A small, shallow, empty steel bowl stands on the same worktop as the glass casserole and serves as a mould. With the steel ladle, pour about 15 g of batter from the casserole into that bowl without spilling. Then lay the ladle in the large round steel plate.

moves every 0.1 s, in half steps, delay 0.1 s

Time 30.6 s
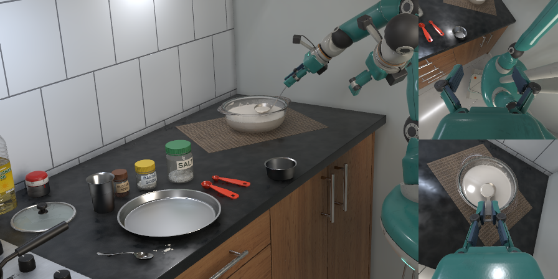C520 R559632746430565531522478595013e638567674 L585590576499559580593470523096e656568523

R500492504477522512500
R500492504480518510500
R502492503485514507500
R503494501489510504500
R500492500
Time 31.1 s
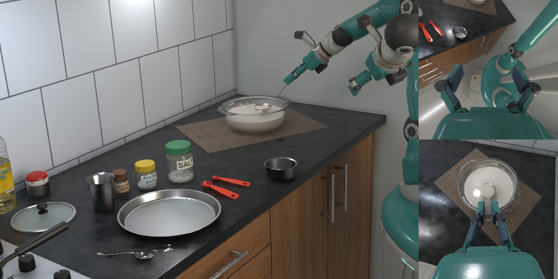C520 R559631747430565531539498592013e638567674 L585590576499559580593470523096e656568523

R500492500
R500492500
R500492500
R500492500
R500492500
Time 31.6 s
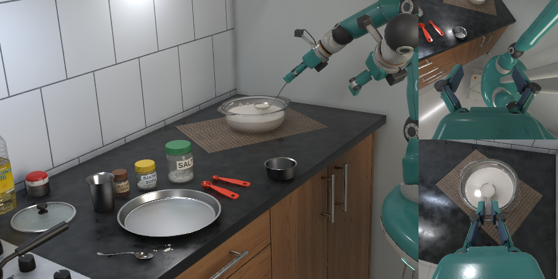C520 R559630747430565531540500592013e638567674 L585590576499559580593470523096e656568523

hold
hold
R502496499
hold
hold
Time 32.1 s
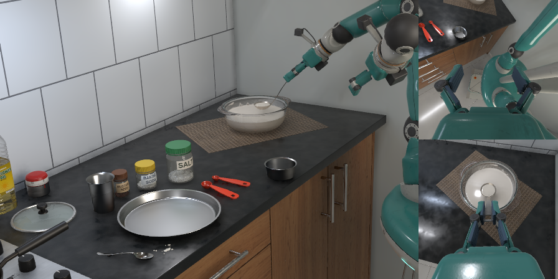C520 R559629747430565531540500592013e639567674 L585590576499559580593470523096e656568523

hold
hold
hold
hold
hold
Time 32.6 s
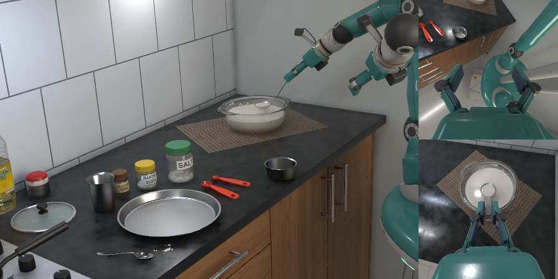C520 R559629747430565531540500592013e639567674 L585590576499559580593470523096e656568523

hold
R500494500500498500500
R502488499500494500500
R505480497500488500500
R508476493501482502500
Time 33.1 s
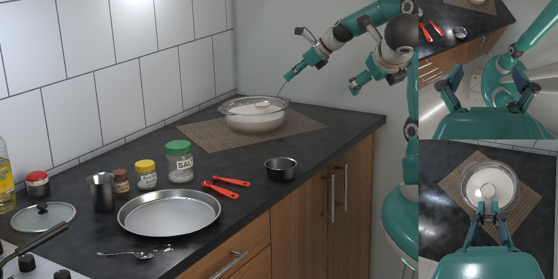C520 R559628747429565528537500593013e639567674 L585590576499559580593470523096e656568523

R508474481501478502500
R509478469500476500500
R508486451500474500500
R509494437500474500500
R507498426498476501500
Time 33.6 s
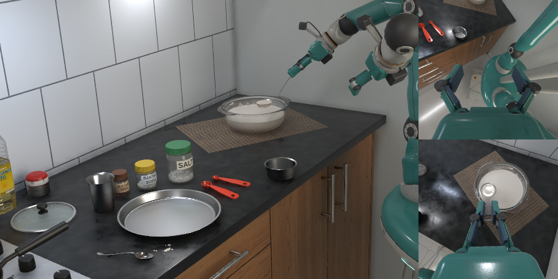C520 R561623738425565513516499599013e639566672 L585590576499559580593470523096e656568523

R507500419498476501500
R506502417500474500500
R505504420500474500500
R505504420500474500500
R504502418500476500500
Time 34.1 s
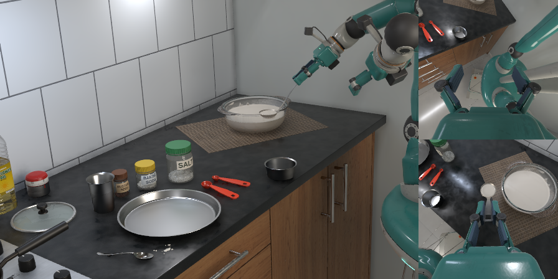C520 R563624717424565495493499600013e645565664 L585590576499559580593470523096e656568523

R502502417500476500500
R502502417498474501500
R500502418498474501500
R500504418500474500500
R499502417500476500500
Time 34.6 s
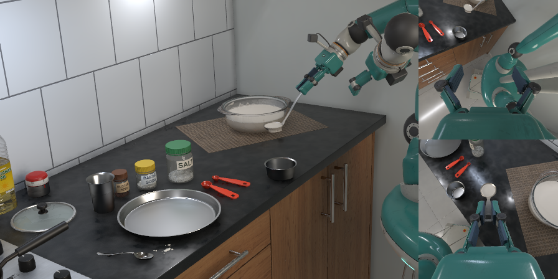C520 R563626694427565478471499596013e653565659 L585590576499559580593470523096e656568523

R497502418498476501500
R496504420498476501500
R496506423498476501500
R497510432500478500500
R497514444500482500500
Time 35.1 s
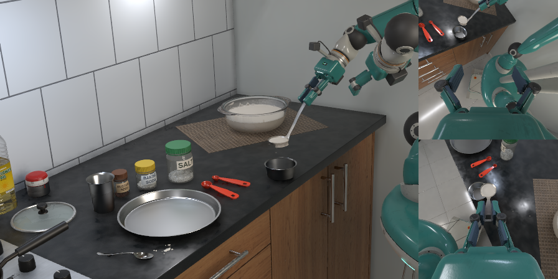C520 R562628673433565463450499587013e660567662 L585590576499559580593470523096e656568523

R497518460498486501500
R497518472498488501500
R499514482
R499506491500496500500
R500502496
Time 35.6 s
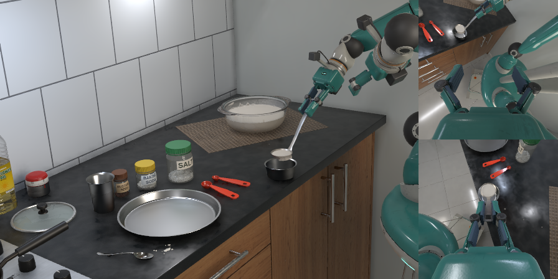C520 R561633664438565456442500581013e659567666 L585590576499559580593470523096e656568523

hold
hold
hold
hold
hold
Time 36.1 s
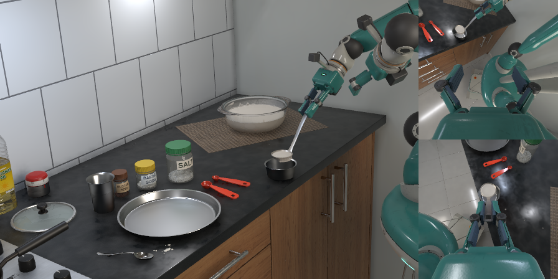C520 R561633664438565455441500581013e659567667 L585590576499559580593470523096e656568523

hold
hold
hold
hold
hold
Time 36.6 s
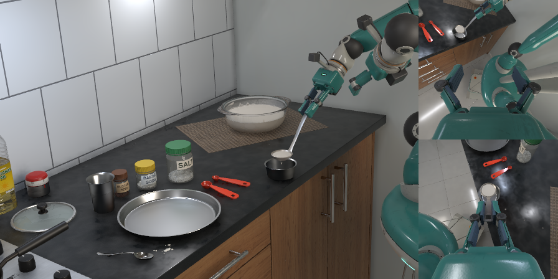C520 R561633664438565455441500581013e659567667 L585590576499559580593470523096e656568523

hold
hold
hold
hold
R500496500501498502500
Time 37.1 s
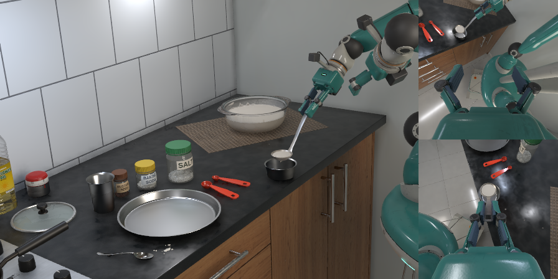C520 R561633664438565455441500581013e659567666 L585590576499559580593470523096e656568523

R500496500509490507500
R501498502518480515500
R500498500528470523500
R500498500535462528500
R502496499545454532500
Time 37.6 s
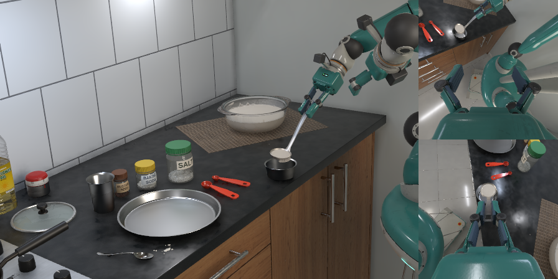C520 R561633664438564455429479568013e659567666 L585590576499559580593470523096e656568523

R502496499549448536500
R500496500553444541500
R500498500555440541500
R500498500558440542500
R500498500556440543500
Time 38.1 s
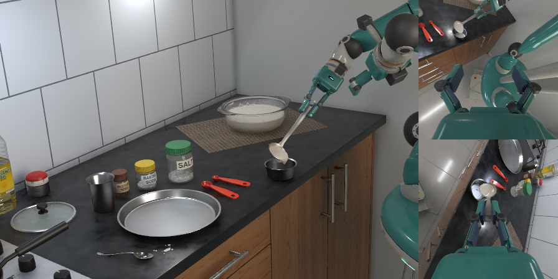C520 R561633664439565455425434506013e659567666 L585590576499559580593470523096e656568523

R501498502555442541500
R501498502551446539500
R500496500547450535500
R502498499541456529500
R500498500533466524500
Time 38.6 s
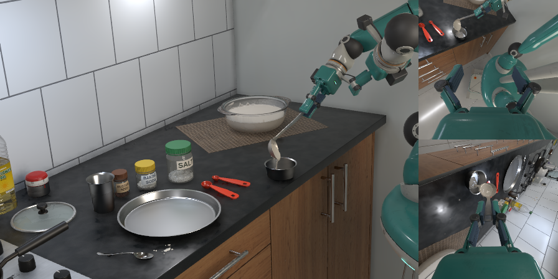C520 R561633664439565455465426443013e659567666 L585590576499559580593470523096e656568523

R500498500526474520500
R500496500514484512500
R502496499506492506500
R500498500504496502500
R500498500504498502500
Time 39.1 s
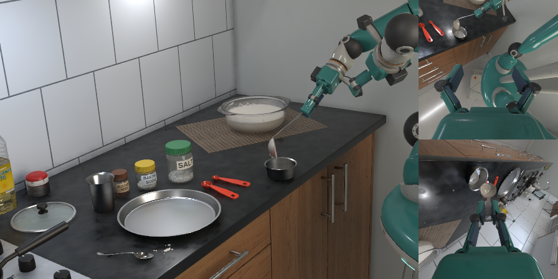C520 R561633664439565455485434426013e659567666 L585590576499559580593470523096e656568523

R500498500502498503500
R502496499502496503500
R502498499504496502500
R500498500
R500498500504498502500
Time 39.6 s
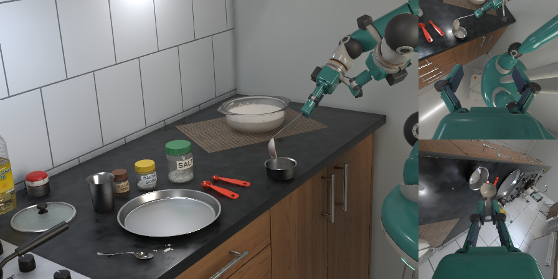C520 R561633664438565455489436424013e659567666 L585590576499559580593470523096e656568523

R500496500502496503500
R500496500502496503500
R501498502504496502500
hold
R500498500502498503500
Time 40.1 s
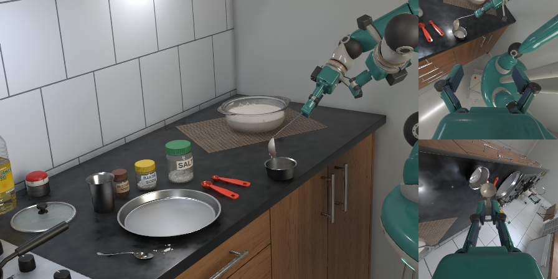C520 R561633664439565455492438422013e659567666 L585590576499559580593470523096e656568523

R500496500502496503500
R500498500504496502500
R500498500504496502500
hold
R502496499502498503500
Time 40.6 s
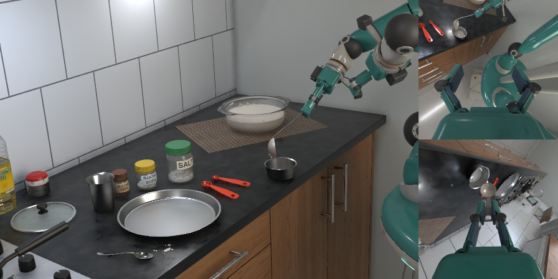C520 R561633664438565455496440420013e658567667 L585590576499559580593470523096e656568523

R500498500504496502500
R500498500504496502500
hold
R500496500491510493500
R502496499479522485500
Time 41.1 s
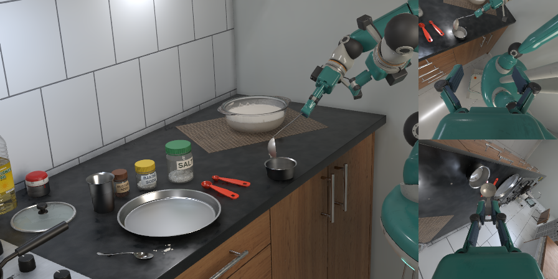C520 R561633664438565455498441419013e659567667 L585590576499559580593470523096e656568523

R502498499468534477500
R501498502459542471500
R501498502451550464500
R500498500446556460500
R500498500442562458500
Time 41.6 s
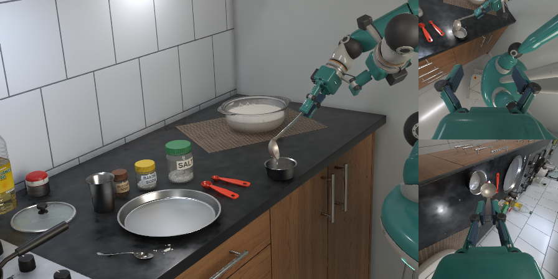C520 R561633664439565455455424453013e658567666 L585590576499559580593470523096e656568523

R500496500438566455500
R500496500437566454500
R500498500437566454500
R500498500438564455500
R502496499442560458500
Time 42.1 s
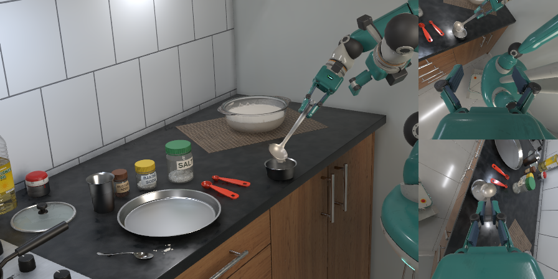C520 R561633664438565455421448533013e659567667 L585590576499559580593470523096e656568523

R502496499450554463500
R500498500454548467500
R500498500463538473500
R500498500472528480500
R500498500484516489500
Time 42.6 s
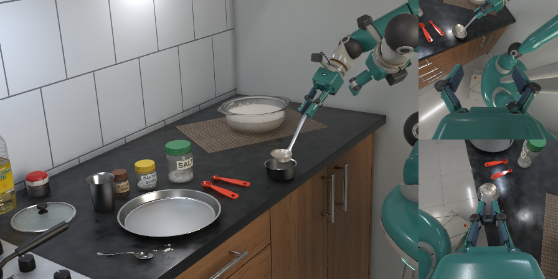C520 R561633664438564455437494578013e659567666 L585590576499559580593470523096e656568523

R500498500495506496500
hold
hold
hold
hold
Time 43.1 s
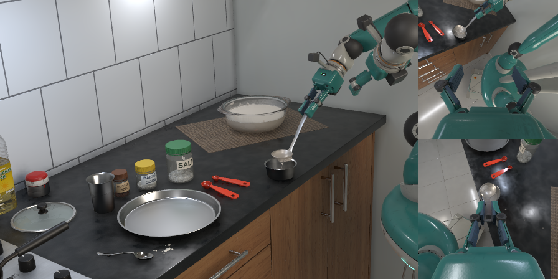C520 R561633664439565455441500581013e658567667 L585590576499559580593470523096e656568523

hold
hold
hold
hold
hold
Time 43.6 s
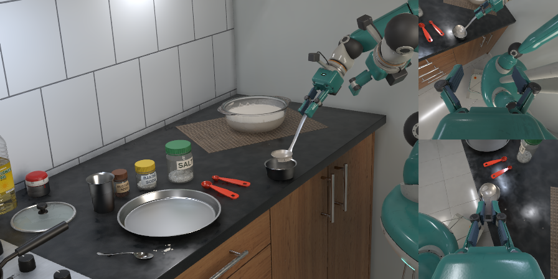C520 R561633664439565455441500581013e658567667 L585590576499559580593470523096e656568523

R495492496
R490488492
R478484483500498500500
R464480475498496501500
R446482465498496501500
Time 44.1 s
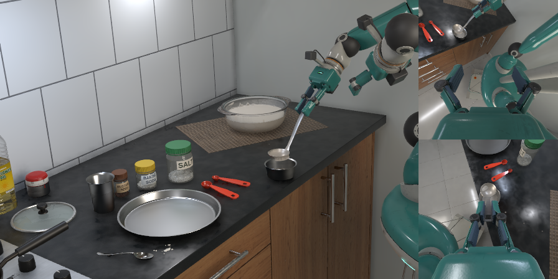C520 R557631661439565454440500580013e658568669 L585590576499559580593470523096e656568523

R434486456498496504500
R424494448498494504500
R418500445498494504500
R413502440496494505500
R413504440496494505500
